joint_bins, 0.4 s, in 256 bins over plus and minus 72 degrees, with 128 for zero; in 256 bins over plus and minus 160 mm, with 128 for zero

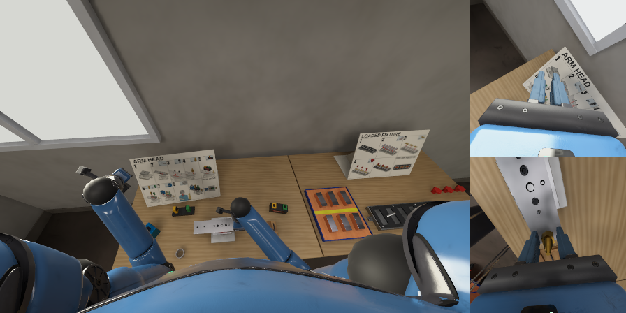R joints -39 -12 116 0 -104 136, 298 -39 96, 0 0 -100, 99 -12 0, 35. L joints 30 -1 138 0 -93 -160, 452 433 327, 61 36 -71, 68 -69 24, 15. Torso joints 836. Base. Camera 104 -5 893, 60 -4 -80, -7 -100 0

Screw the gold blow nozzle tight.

128 128 131 128 125 128 95 124 124 131 131 128 146 151 128 128 128 128
